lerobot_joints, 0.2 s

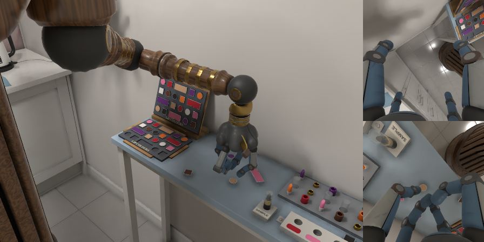R joints -30 69 108 128 118 90 3, 420 -482 57, 0 0 -100, 25 97 0, 25, tips 0 -22 179, 34 0 132, 0 23 179, 17 0 149. L joints 54 99 -87 110 -80 90 -34, 642 257 329, 0 0 -100, 0 -100 0, 195, tips 0 110 179, 110 0 179, 0 -110 179, -110 0 179. Torso joints 417. Base. Camera -353 -693 709, 76 39 -52, 46 -89 0
{"right_j1.pos": -29.6, "right_j2.pos": 69.1, "right_j3.pos": 107.7, "right_j4.pos": 127.6, "right_j5.pos": 117.5, "right_j6.pos": 89.7, "right_j7.pos": 3.1, "right_grip.pos": 13, "right_thumb_x.pos": 0.0, "right_thumb_y.pos": -22.3, "right_thumb_z.pos": 179.1, "right_index_x.pos": 34.3, "right_index_y.pos": 0.2, "right_index_z.pos": 132.1, "right_middle_x.pos": 0.2, "right_middle_y.pos": 22.7, "right_middle_z.pos": 179.3, "right_ring_x.pos": 17.2, "right_ring_y.pos": 0.0, "right_ring_z.pos": 149.2, "left_j1.pos": 54.4, "left_j2.pos": 99.5, "left_j3.pos": -86.9, "left_j4.pos": 110.0, "left_j5.pos": -80.2, "left_j6.pos": 89.5, "left_j7.pos": -34.2, "left_grip.pos": 100, "left_thumb_x.pos": 0.0, "left_thumb_y.pos": 109.8, "left_thumb_z.pos": 178.8, "left_index_x.pos": 109.9, "left_index_y.pos": 0.0, "left_index_z.pos": 178.8, "left_middle_x.pos": 0.0, "left_middle_y.pos": -109.9, "left_middle_z.pos": 178.8, "left_ring_x.pos": -109.8, "left_ring_y.pos": 0.0, "left_ring_z.pos": 178.8, "t1.pos": 416.6, "forward.pos": 0.0, "left.pos": 0.0, "turn_left.pos": 0.0}

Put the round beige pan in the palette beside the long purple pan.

{"right_j1.pos": -29.5, "right_j2.pos": 68.8, "right_j3.pos": 107.9, "right_j4.pos": 127.5, "right_j5.pos": 118.0, "right_j6.pos": 89.3, "right_j7.pos": 3.0, "right_grip.pos": 13, "right_thumb_x.pos": 0.0, "right_thumb_y.pos": -22.3, "right_thumb_z.pos": 179.3, "right_index_x.pos": 34.7, "right_index_y.pos": 0.2, "right_index_z.pos": 132.2, "right_middle_x.pos": 0.3, "right_middle_y.pos": 22.6, "right_middle_z.pos": 179.3, "right_ring_x.pos": 17.1, "right_ring_y.pos": 0.0, "right_ring_z.pos": 149.3, "left_j1.pos": 54.4, "left_j2.pos": 99.5, "left_j3.pos": -86.9, "left_j4.pos": 109.9, "left_j5.pos": -80.1, "left_j6.pos": 89.5, "left_j7.pos": -34.2, "left_grip.pos": 100, "left_thumb_x.pos": 0.0, "left_thumb_y.pos": 109.8, "left_thumb_z.pos": 178.8, "left_index_x.pos": 109.9, "left_index_y.pos": 0.0, "left_index_z.pos": 178.8, "left_middle_x.pos": 0.0, "left_middle_y.pos": -109.9, "left_middle_z.pos": 178.8, "left_ring_x.pos": -109.8, "left_ring_y.pos": 0.0, "left_ring_z.pos": 178.8, "t1.pos": 416.6, "forward.pos": 0.0, "left.pos": 0.1, "turn_left.pos": 0.0}
